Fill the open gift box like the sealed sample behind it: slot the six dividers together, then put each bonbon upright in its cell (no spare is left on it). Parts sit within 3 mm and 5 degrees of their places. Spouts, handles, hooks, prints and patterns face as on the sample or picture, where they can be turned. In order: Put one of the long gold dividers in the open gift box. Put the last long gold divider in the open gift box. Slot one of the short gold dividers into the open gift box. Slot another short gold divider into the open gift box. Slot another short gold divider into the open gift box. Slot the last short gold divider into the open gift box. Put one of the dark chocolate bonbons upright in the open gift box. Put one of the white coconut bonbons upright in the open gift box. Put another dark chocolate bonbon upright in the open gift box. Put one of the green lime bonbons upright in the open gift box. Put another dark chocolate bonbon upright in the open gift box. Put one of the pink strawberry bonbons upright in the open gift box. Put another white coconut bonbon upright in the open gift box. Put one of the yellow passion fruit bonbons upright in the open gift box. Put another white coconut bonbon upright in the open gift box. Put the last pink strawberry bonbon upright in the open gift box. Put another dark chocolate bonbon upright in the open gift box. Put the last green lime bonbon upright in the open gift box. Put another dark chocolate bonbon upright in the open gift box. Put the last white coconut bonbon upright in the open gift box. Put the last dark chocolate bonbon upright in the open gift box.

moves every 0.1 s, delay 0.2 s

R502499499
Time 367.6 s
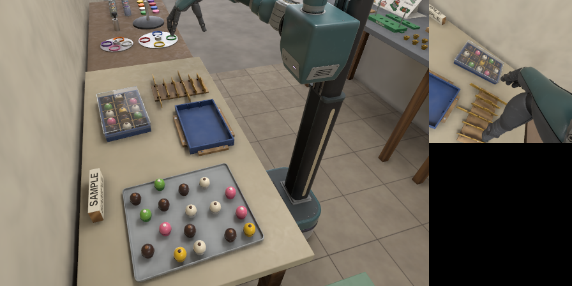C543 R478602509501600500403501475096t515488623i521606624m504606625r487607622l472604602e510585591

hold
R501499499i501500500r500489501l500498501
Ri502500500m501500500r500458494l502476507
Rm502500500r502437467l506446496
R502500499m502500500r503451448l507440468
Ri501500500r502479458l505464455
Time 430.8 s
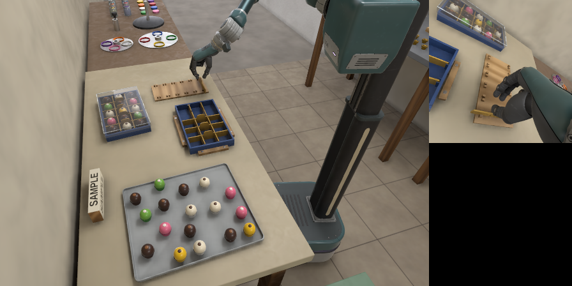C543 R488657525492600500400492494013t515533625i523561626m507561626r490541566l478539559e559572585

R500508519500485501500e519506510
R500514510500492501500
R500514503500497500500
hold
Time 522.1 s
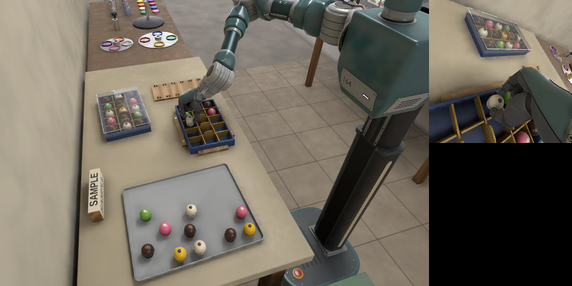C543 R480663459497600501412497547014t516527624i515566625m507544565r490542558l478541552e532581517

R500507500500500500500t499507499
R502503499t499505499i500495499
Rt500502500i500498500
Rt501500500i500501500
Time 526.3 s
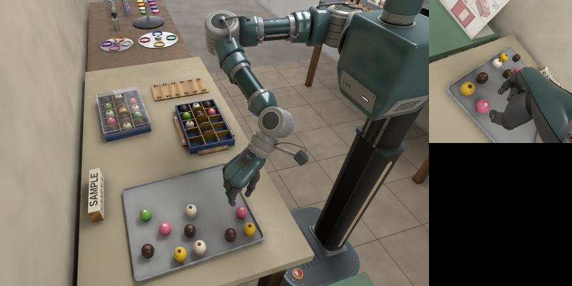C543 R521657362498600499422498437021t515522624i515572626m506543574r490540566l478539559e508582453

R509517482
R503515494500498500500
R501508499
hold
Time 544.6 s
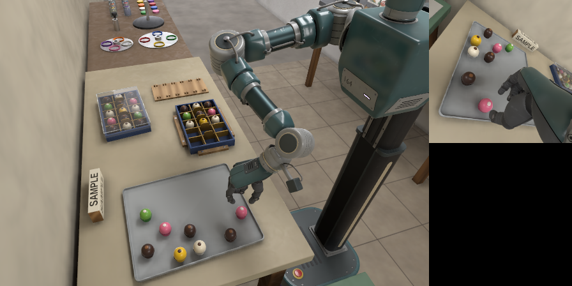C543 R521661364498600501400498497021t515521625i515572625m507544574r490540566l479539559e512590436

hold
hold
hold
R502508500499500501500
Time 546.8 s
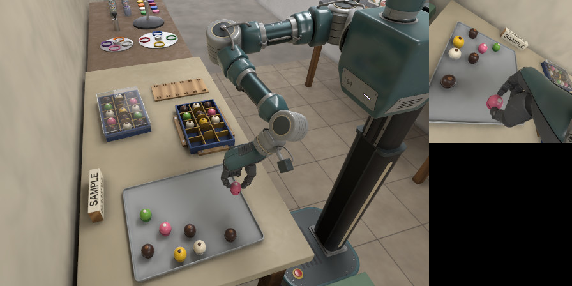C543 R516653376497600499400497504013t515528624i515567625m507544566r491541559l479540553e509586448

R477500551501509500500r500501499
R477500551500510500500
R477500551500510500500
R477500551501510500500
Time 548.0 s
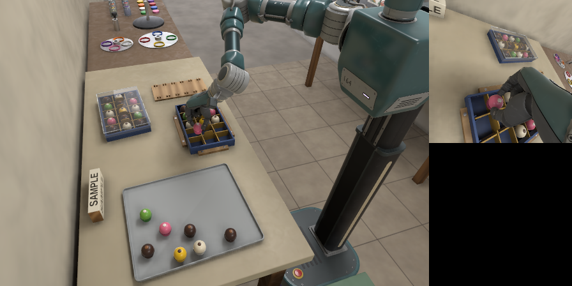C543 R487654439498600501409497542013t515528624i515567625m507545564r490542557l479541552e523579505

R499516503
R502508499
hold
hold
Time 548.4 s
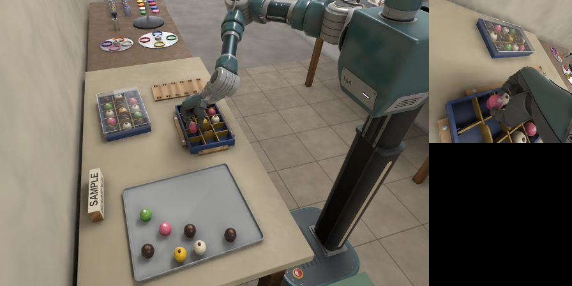C543 R484662447498600502412497547013t515528624i515567625m507545564r490542557l479541552e526582509

hold
R500506499
R500512499
R501515499
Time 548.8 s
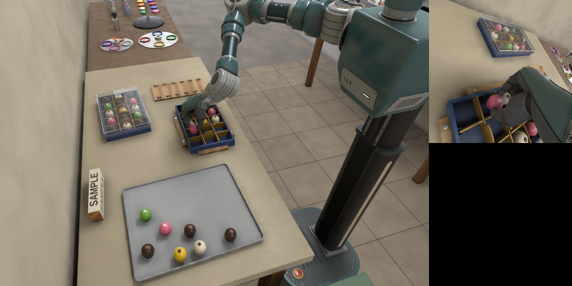C543 R484662447498600502412497547013t515528624i515567625m507545564r490542557l479541552e525582509

R501512499
R501508499
R501504499t500505499i501495499
Rt500502500i500498500
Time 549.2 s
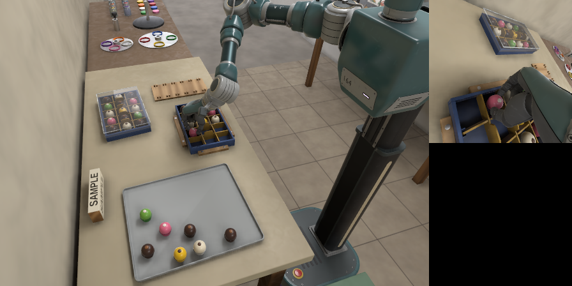C543 R484668447498600502412497547013t515528624i515567625m507545564r490542557l479541552e525585507

Rt500499500i500501500
Rt500499500i500501500
Rt500498500i500502500
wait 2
Rt500498500
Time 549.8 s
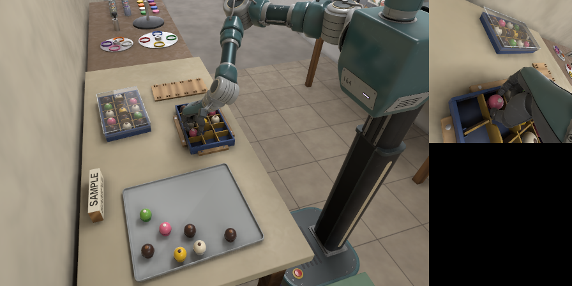C543 R483668447498600502412497547016t515526624i515569625m507545564r490542557l479541552e525585507

hold
R501499499
R501498499
R501497499t500498500
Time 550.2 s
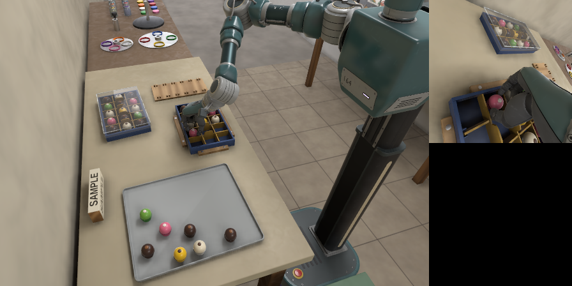C543 R483668447498600502412497547017t515525624i515570625m507545564r490542557l479541552e525585507

Rt500499500i500499500
Rt500499500m500499502r500499502l500499501
Ri499500500m500499505r500499504l500498503
Ri500501500m500499507
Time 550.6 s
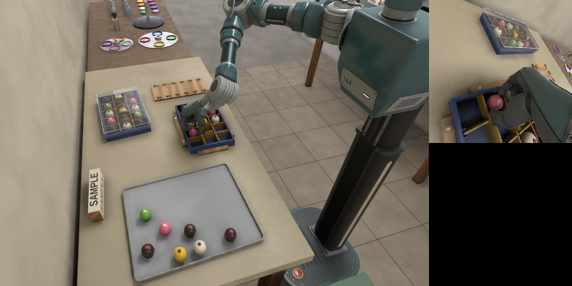C543 R483668447498600502412497547019t515524624i515570625m507545564r490542557l479541552e525585507

R501495500t500498500i500503500m499500506l501498503
R501486500m499500502r500500502l501499503
R502477492499498500500m500500502r500500502
R503472479500495500500m500500502r500500502l500500502
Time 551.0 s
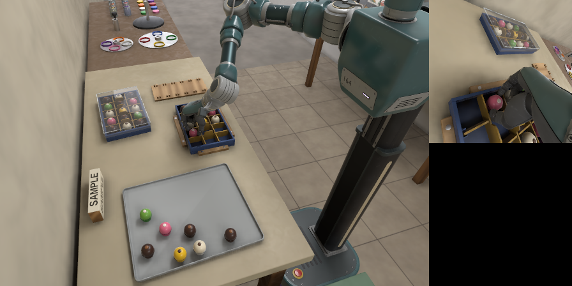C543 R483667447498600502412497547019t515523624i515571625m507543571r490541561l479539555e525585507

R503476464500490500500r500500502
R503486451500487500500m500500502r500500502l500500501e481493470
R503496444500485500500l500501501e479497464
R504500442500484500500r500499501
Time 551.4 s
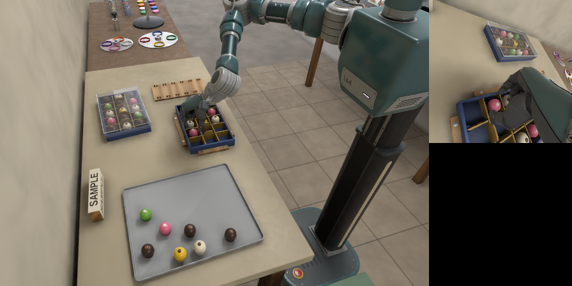C543 R484658440498600501409497541021t515522624i515572625m506543573r490541564l479538558e523582505

R504500443500484500500
R504499444500485500500r500500501
R504499443500485500500
R504499442500485500500
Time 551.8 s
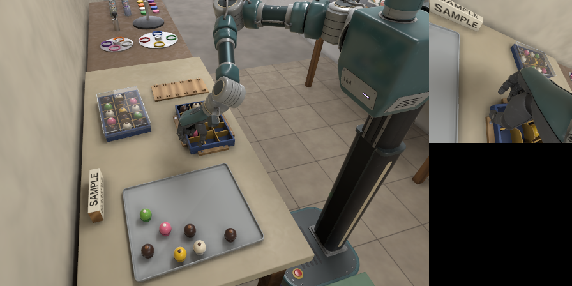C543 R484657417498600501402498520021t515522624i515572625m506543574r490540566l478539559e515581490

R504499443499484500500
R504500443499484500500
R504500444500484500500
R504500443500485501500
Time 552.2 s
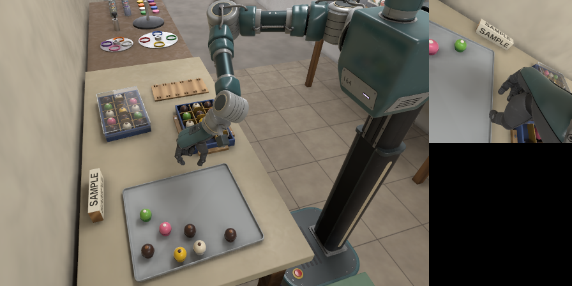C543 R485657397498600501400498502021t515522624i515572625m506543574r490540566l478539559e510582473

R504499443499485501500
R504499443499485500500
R503502445499485500500
R503507449500486500500
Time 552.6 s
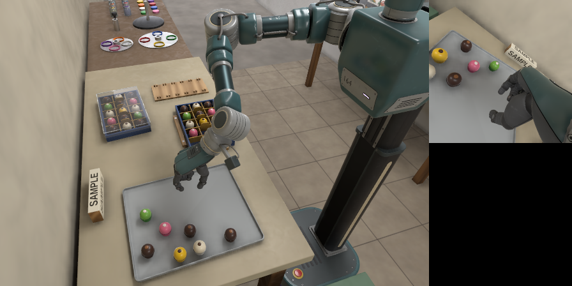C543 R486657371498600500402498478021t515522624i515572625m506543574r490540566l479539559e508583456

R503513462500489501500
R502517480
R501516494
R501508500499500500500
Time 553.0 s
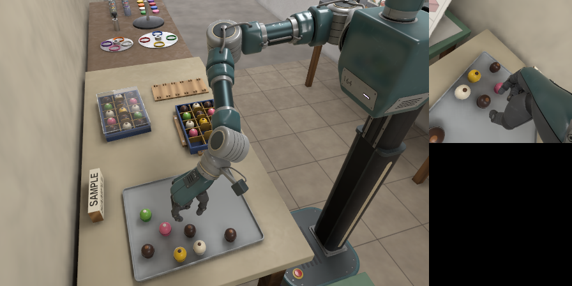C543 R486659351498600500408498460021t515522624i515572625m506543574r490540566l479539559e510585441

hold
hold
hold
hold
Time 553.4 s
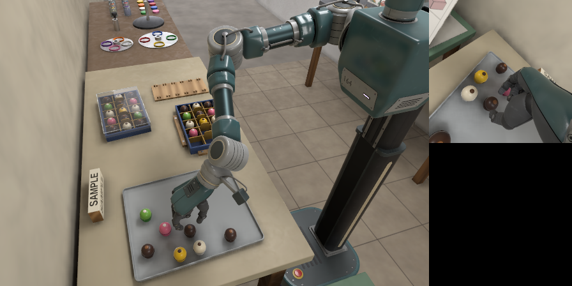C543 R486664350498600499409498459021t515522624i515572625m506543574r490540566l479539559e511588440

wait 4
R501504499
R500508499
R500511499
R500511499t500503500i500498500
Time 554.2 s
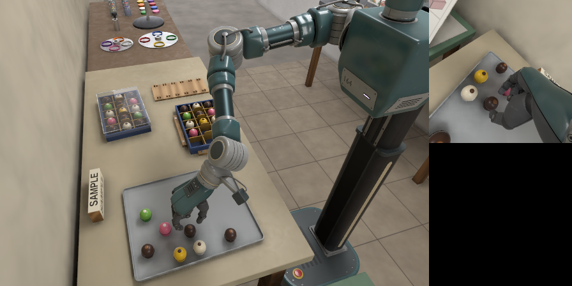C543 R486665350498600499409498459021t515522624i515572625m506543574r490540566l479539559e511588440

R501509499t500505500i500495500
R501507500
Rt500504500i500495500
Rt500501500i500499500
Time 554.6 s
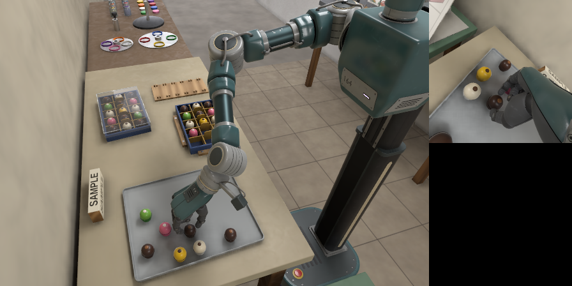C543 R486669350498600499409498459016t515525624i515569625m506543574r490540566l479539559e511591439

Rt500504499i501495499m500500499r500500498l500500499
Rt500506498i501493498m500500497r500500497l501500497
Rt500507498i501492498r500500497
R502495500m500500497r500500497l501500498
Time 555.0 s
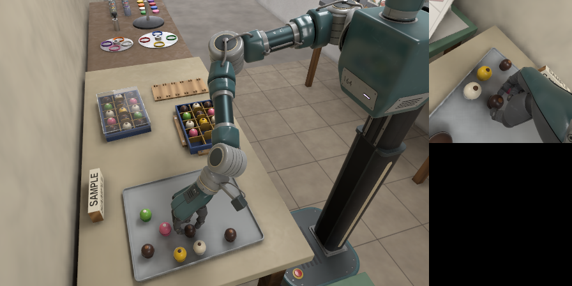C543 R486669350498600499409497459014t515526624i515568625m506543574r490540565l478539559e512591439

R502486499m500500497r500500497l500500498
R501473501m500500497r500500497l500500498
R501461506500501500500t501507499m500500497r500500497l500500498
R502461519500504500500
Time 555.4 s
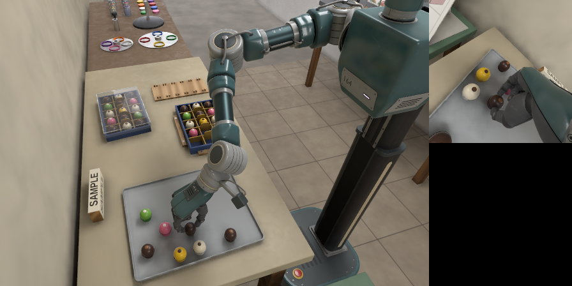C543 R486666350498600499409497459014t515527624i516567625m507543570r490540561l479540555e511590439

R505474536500509500500m500500497r500501498l500501498
R506489550500513500500
R506497556500514500500
R505499557501514500500m500501499r499501499l500501499
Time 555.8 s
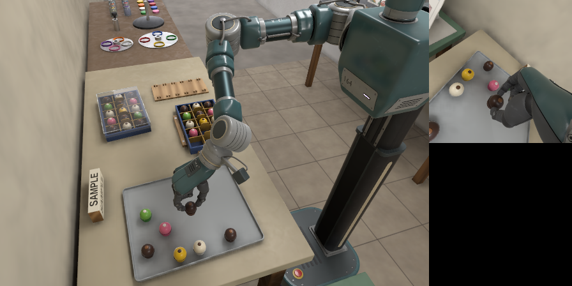C543 R487654360497600499406497466013t515527624i516567625m507543566r490541559l479540553e509582447

R506500556501514500500
R506500555501514500500
R506501556500514500500
R505500556500514500500
